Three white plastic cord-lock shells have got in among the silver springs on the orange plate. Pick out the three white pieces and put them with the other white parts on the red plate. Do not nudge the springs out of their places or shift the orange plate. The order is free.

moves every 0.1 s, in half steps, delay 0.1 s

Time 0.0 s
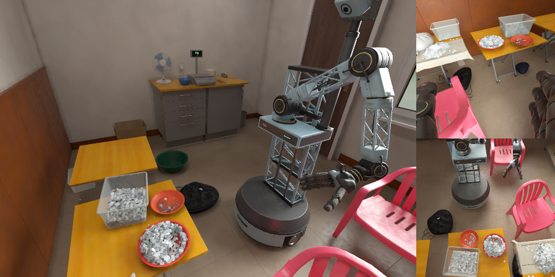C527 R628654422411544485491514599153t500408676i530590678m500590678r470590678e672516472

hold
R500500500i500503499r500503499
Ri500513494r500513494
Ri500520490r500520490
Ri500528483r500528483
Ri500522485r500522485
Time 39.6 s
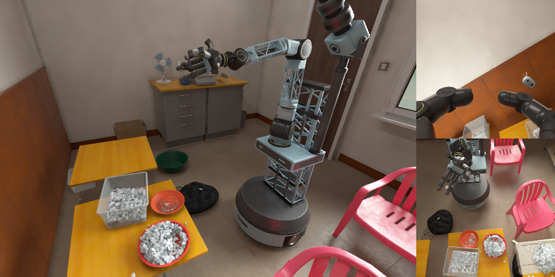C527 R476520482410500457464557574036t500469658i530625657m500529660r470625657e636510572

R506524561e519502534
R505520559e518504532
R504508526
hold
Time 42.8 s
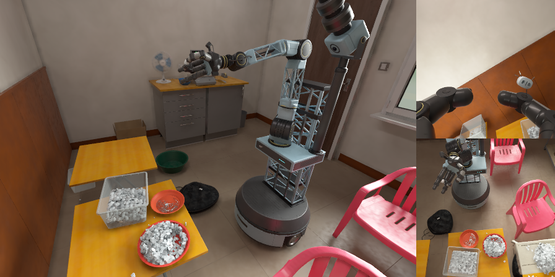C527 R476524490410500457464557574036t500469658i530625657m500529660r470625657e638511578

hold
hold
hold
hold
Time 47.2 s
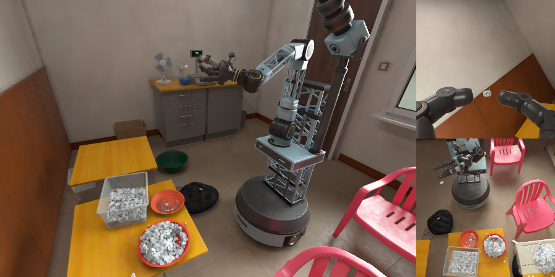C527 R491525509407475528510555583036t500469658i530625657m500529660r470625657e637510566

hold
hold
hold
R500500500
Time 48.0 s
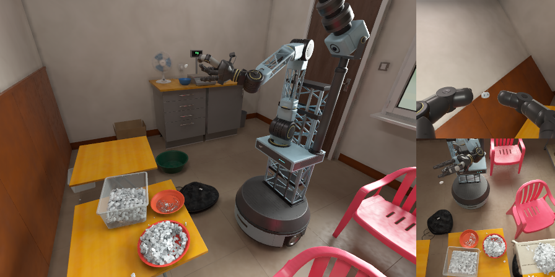C527 R492525510408474529511555583036t500469658i530625657m500529660r470625657e636510565

hold
hold
hold
hold
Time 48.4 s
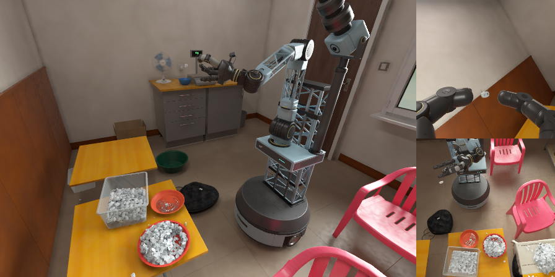C527 R492525510408474529511555583036t500469658i530625657m500529660r470625657e636510565

hold
hold
hold
R479518494
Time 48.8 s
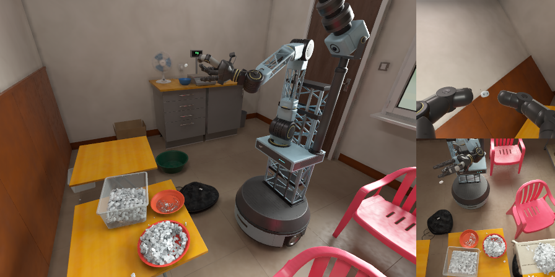C527 R492525510408474529511555583036t500469658i530625657m500529660r470625657e636510565

R457536490
R441548487
R448544489
R469528493
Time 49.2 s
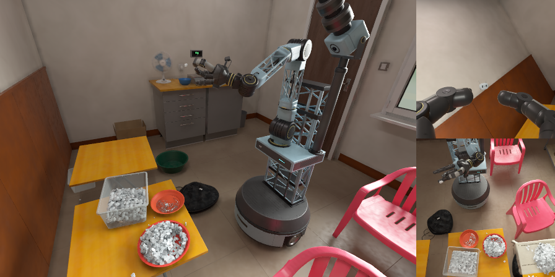C527 R485530508408474529511555582036t500469658i530625657m500529660r470625657e630510560

hold
hold
hold
hold
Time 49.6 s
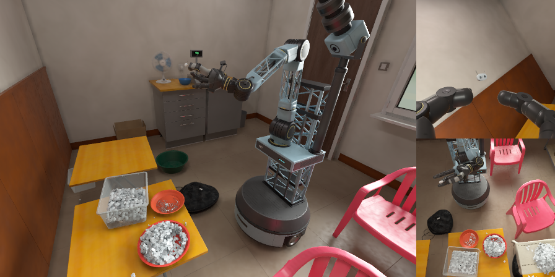C527 R481534507408474529511555583036t500469658i530625657m500529660r470625657e626510557

hold
hold
hold
hold
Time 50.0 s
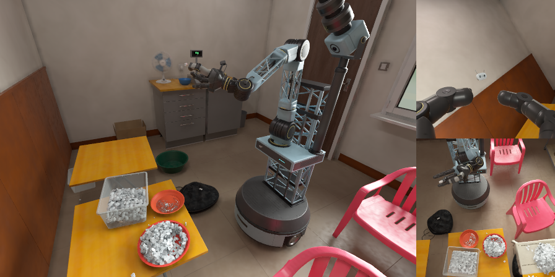C527 R481534507408474529511555583036t500469658i530625657m500529660r470625657e626510557

hold
hold
hold
hold
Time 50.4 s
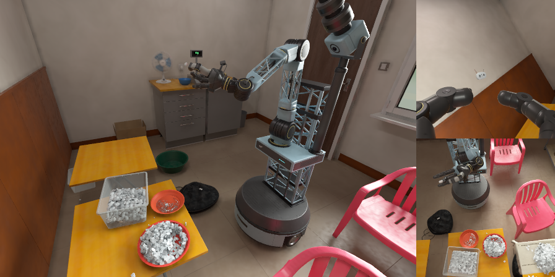C527 R481534507408474529511555583036t500469658i530625657m500529660r470625657e626510557

hold
hold
R500496500
R499482498
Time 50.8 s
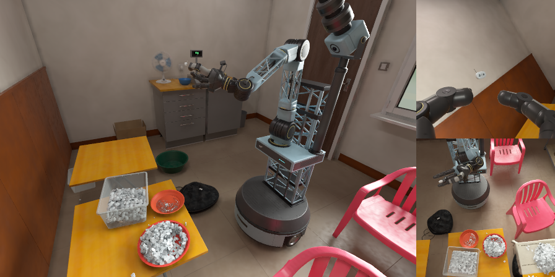C527 R481534507408474529511555583036t500469658i530625657m500529660r470625657e626510557

R499468498
R499472498
hold
hold
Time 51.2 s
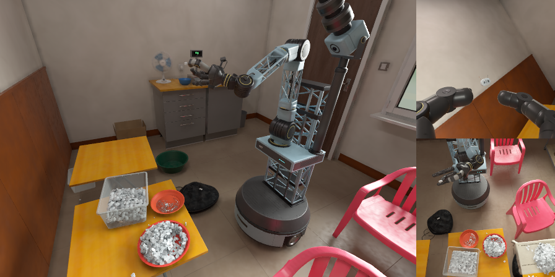C527 R481530507408474529511556582036t500469658i530625657m500529660r470625657e627510558

hold
hold
hold
hold
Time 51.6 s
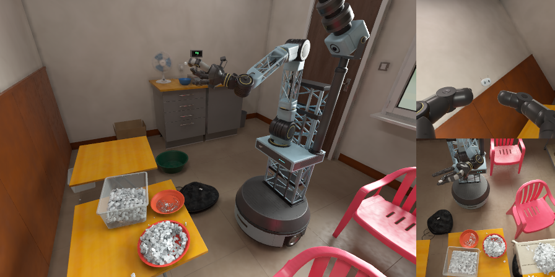C527 R480529507408474529511555583036t500469658i530625657m500529660r470625657e627510558

hold
hold
hold
hold
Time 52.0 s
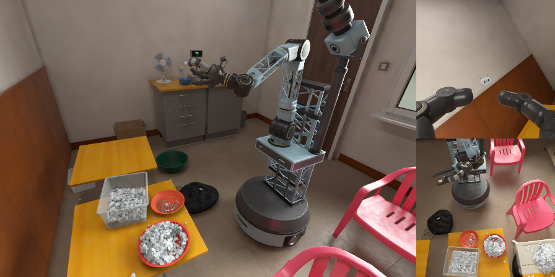C527 R480529507408474529511555583036t500469658i530625657m500529660r470625657e627510558

hold
hold
hold
hold
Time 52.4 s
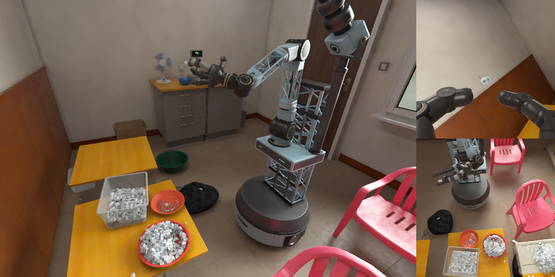C527 R480529507408474529511555583036t500469658i530625657m500529660r470625657e627510558

R497496503t500501500
R483484513t500505500m500496500
R469474522t500506500m500495500
R465476523m500495500
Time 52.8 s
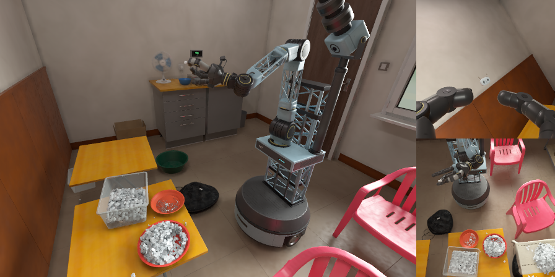C527 R480529507408474529511555583036t500470658i530625657m500528660r470625657e627510558

R474486512m500495500
R487492506t500502500m500495500
Rt500502500m500495500
Rt500503500m500495500
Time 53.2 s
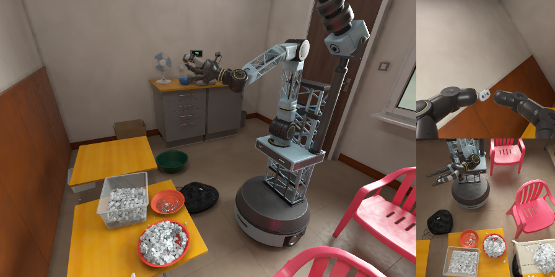C527 R474524511408474529511555583024t500475658i530625657m500522660r470625657e626510558

R500500500t500504500m500495500
Rt500504500m500495500
R500498500t500504499m500495500
Rt500504499m500495500
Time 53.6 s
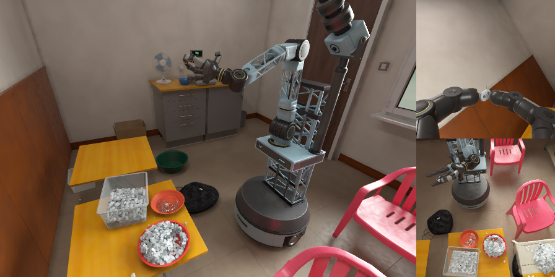C527 R474524511408474529511555583015t500478658i530625657m500516660r470625657e626510558

Rt500504499m500495500
Rt500504500m500495500
Rt500504500m500495500
Rt500504500
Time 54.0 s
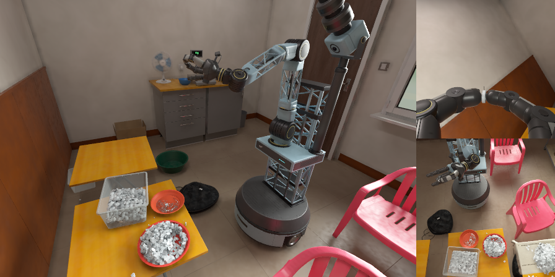C527 R474524511408474529511555583005t500482658i530625657m500510660r470625657e626510558

R498500501t500500499m500498498
Rt500502498i500496504m500495496r500496504
Rt500503497i500493506m500493495r500493506
Ri500493506r500493506
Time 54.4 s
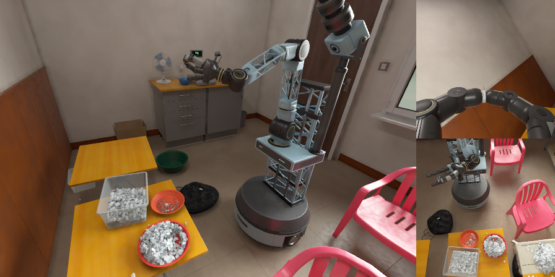C527 R474524511408474529511555583002t500483658i530624657m500509660r470624657e626510558

Rt500504498i500492506m500493497r500492506
Ri500492506r500492506
Ri500492506r500492506
Rt500504498i500492505m500493496r500492505
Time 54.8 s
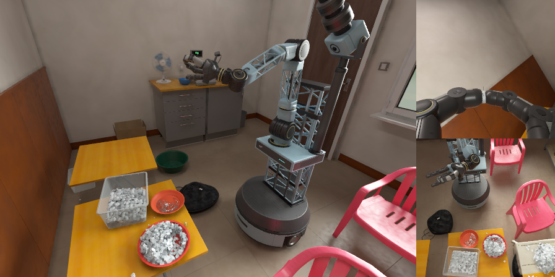C527 R474524511408474529511555583000t500484657i530615665m500508659r470615665e626510558

Ri500492505r500492505
Rt500505498i500493504r500493504
Ri500492504r500492504
hold
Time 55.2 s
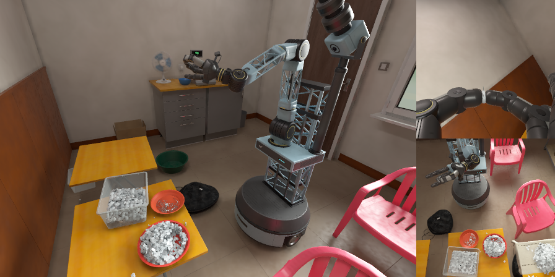C527 R474524511408474529511555583000t500484657i530605671m500508659r470605671e626510558

Ri500494503r500494503
Ri500494503r500494503
hold
hold
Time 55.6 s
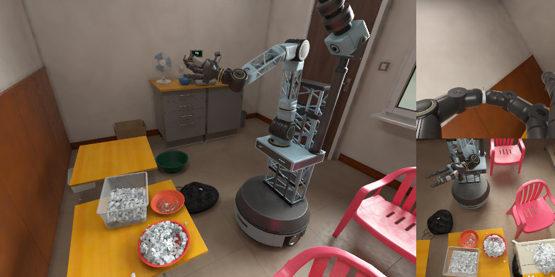C527 R474524511408474529511555583000t500484657i530598675m500508659r470598675e626510558

hold
hold
hold
hold
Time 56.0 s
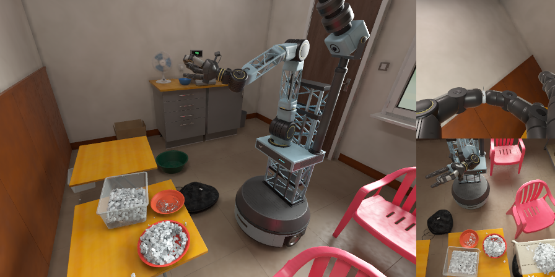C527 R474524511408474529511555583000t500484657i530595676m500508659r470595676e626510558

hold
hold
hold
hold
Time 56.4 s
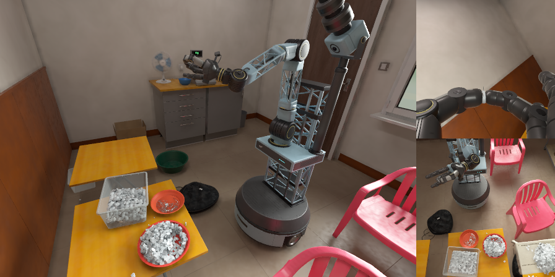C527 R474524511408474529511555583000t500484657i530595676m500508659r470595676e626510558

hold
hold
hold
hold
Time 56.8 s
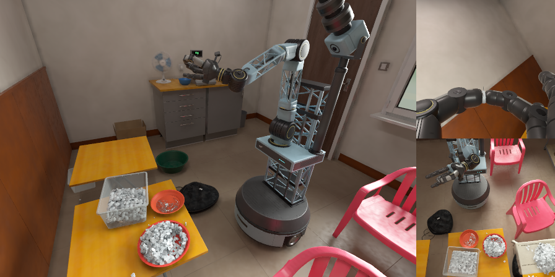C527 R474524511408474529511555583000t500484657i530595676m500508659r470595676e626510558

hold
hold
hold
hold
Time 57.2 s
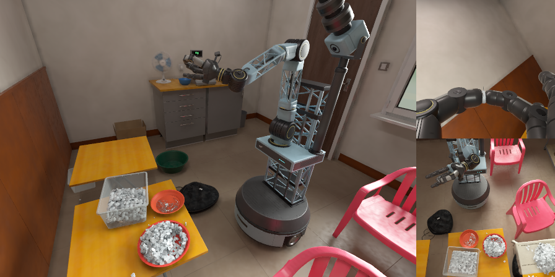C527 R474524511408474529511555583000t500484657i530595676m500508659r470595676e626510558

hold
hold
hold
hold
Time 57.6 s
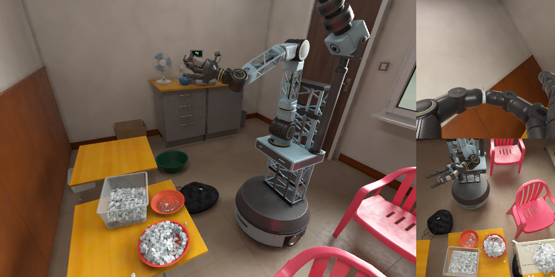C527 R474524511408474529511555583000t500484657i530595676m500508659r470595676e626510558

hold
hold
hold
hold
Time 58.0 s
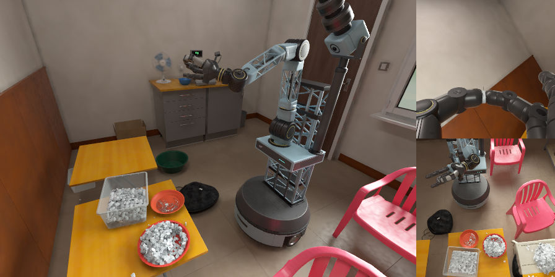C527 R474524511408474529511555583000t500484657i530595676m500508659r470595676e626510558

hold
hold
hold
hold
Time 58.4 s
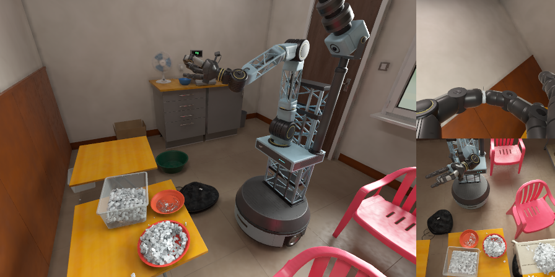C527 R474524511408474529511555583000t500484657i530595676m500508659r470595676e626510558

hold
hold
hold
hold
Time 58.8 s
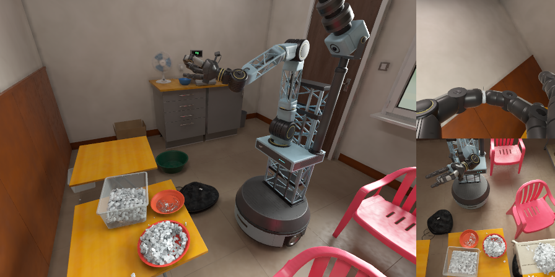C527 R474524511408474529511555583000t500484657i530595676m500508659r470595676e626510558

hold
hold
hold
hold
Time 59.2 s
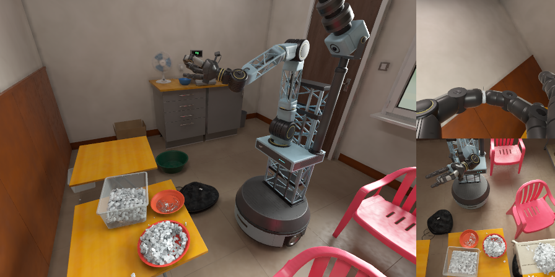C527 R474524511408474529511555583000t500484657i530595676m500508659r470595676e626510558

hold
hold
hold
hold
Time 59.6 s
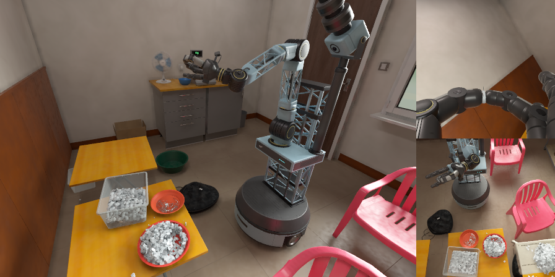C527 R474524511408474529511555583000t500484657i530595676m500508659r470595676e626510558

hold
hold
hold
hold
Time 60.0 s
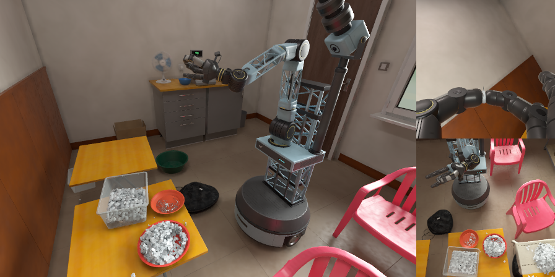C527 R474524511408474529511555583000t500484657i530595676m500508659r470595676e626510558

hold
hold
hold
hold
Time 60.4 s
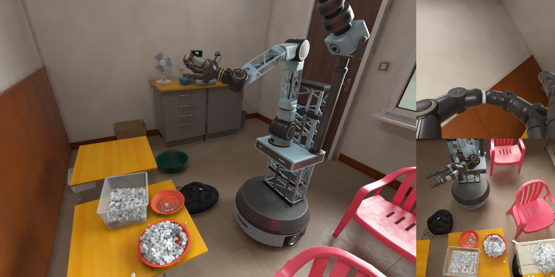C527 R474524511408474529511555583000t500484657i530595676m500508659r470595676e626510558

hold
hold
hold
hold
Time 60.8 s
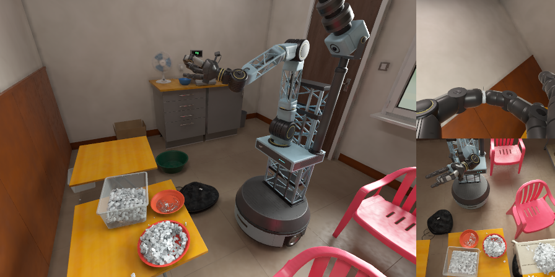C527 R474524511408474529511555583000t500484657i530595676m500508659r470595676e626510558

hold
hold
hold
hold
